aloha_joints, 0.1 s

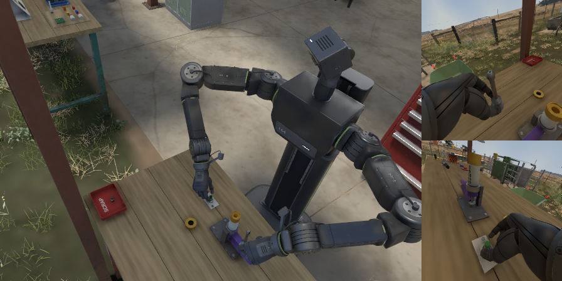R joints 90 55 -120 115 -111 19 -132, 451 -105 841, -22 38 -90, 87 49 0, 16, tips 13 20 105, 13 59 106, 6 36 62, -8 34 56, -18 33 50. L joints 108 53 -110 93 -66 41 -157, 584 165 1029, -15 -44 -88, -95 31 0, 7, tips 12 -26 105, 14 -53 105, 6 -38 53, -8 -36 47, -18 -35 43. Torso joints 690. Base. Camera 1005 346 1930, -51 -45 -73, -73 68 9
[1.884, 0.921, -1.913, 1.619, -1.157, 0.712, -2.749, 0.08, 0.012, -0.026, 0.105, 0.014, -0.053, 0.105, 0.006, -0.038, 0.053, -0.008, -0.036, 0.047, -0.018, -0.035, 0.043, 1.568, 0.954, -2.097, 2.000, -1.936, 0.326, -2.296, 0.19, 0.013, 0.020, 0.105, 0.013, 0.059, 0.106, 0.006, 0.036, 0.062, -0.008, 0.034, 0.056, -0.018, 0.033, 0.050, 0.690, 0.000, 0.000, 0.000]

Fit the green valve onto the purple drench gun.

[1.884, 0.921, -1.913, 1.619, -1.156, 0.712, -2.749, 0.00, 0.013, -0.038, 0.101, 0.015, -0.040, 0.102, 0.005, -0.037, 0.054, -0.009, -0.037, 0.047, -0.018, -0.034, 0.043, 1.549, 0.952, -2.087, 1.998, -1.968, 0.325, -2.273, 0.19, 0.013, 0.020, 0.105, 0.013, 0.060, 0.105, 0.006, 0.037, 0.062, -0.008, 0.034, 0.056, -0.017, 0.033, 0.050, 0.690, 0.000, 0.000, 0.000]
